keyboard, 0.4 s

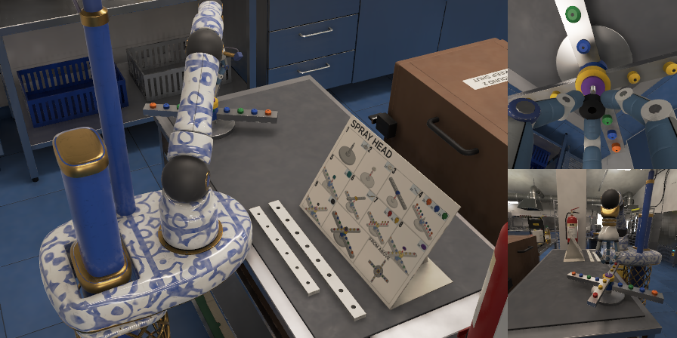R -134 1027 1778, -2 100 3, -80 0 -60, 20, tips 0 -18 146, 15 9 147, -16 9 147. Base. Camera 1206, 0 61 79, 100 0 0

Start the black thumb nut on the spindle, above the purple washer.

> a9 f2 w3 q2 x15
